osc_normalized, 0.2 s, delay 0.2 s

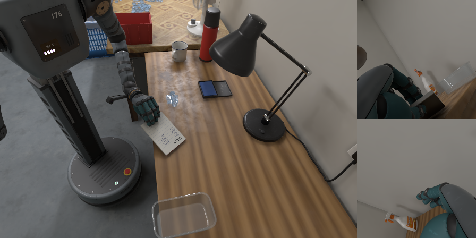R 388 -322 335, 70 71 9, 71 -68 -17, 96, tips 15 -12 123, 21 106 124, 4 106 125, -13 107 122, -28 104 102. L 347 97 48, 82 -31 -48, -43 19 -88, 1, tips 16 -40 123, 21 -56 126, 5 -55 124, -13 -53 121, -28 -53 109. Camera 703 -243 652, -35 54 -76, 81 59 4

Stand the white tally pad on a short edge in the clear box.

[0.002, 0.002, 0.000, 0.000, 0.000, 0.000, -1.00, 0.000, 0.000, 0.000, 0.000, 0.000, 0.000, 0.000, 0.000, 0.000, 0.000, 0.000, 0.000, 0.000, 0.000, 0.000, 0.147, -0.106, 0.210, 0.067, 0.123, -0.085, 1.00, -0.004, 0.007, 0.005, 0.001, 0.011, -0.011, 0.000, 0.000, 0.000, 0.000, 0.000, 0.000, 0.000, 0.000, 0.000]
